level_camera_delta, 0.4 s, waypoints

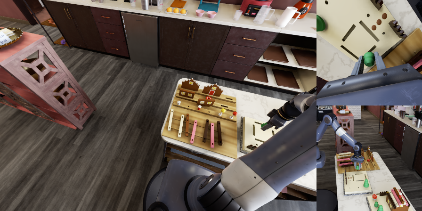R 590 633 301, 0 100 1, -78 0 -63, 33. Base. Camera 752, 0 82 57, 100 0 0

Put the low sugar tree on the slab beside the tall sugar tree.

R637514432500500499496 B500500500
